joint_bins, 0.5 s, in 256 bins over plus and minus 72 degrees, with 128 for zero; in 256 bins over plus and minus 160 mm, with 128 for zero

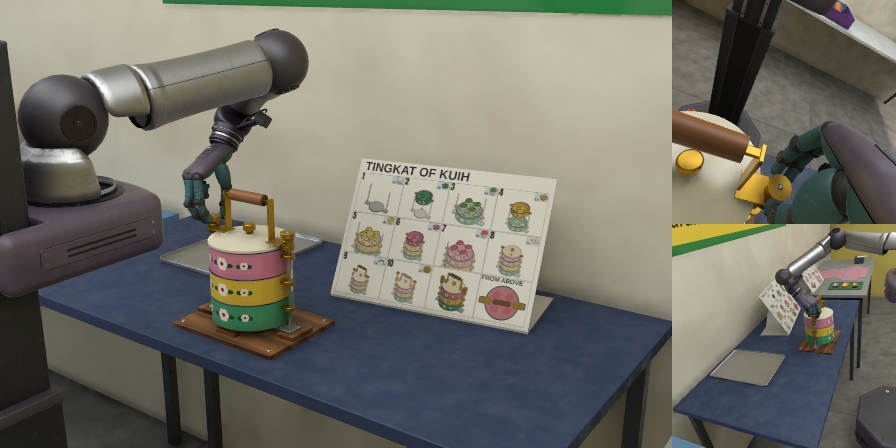R joints 15 82 68 73 134 -97 65, 471 155 208, -3 -17 -98, -98 19 0, 22, tips 15 27 125, 24 64 125, 6 64 126, -10 40 66, -21 39 59. Torso joints 835. Base. Camera -583 -958 659, 76 58 -30, 61 -79 -1

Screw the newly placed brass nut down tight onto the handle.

135 128 128 131 135 140 146 11 130 145 121 127 120 125 128 120 124 128 128 124 129 128 125 128 128 128 128
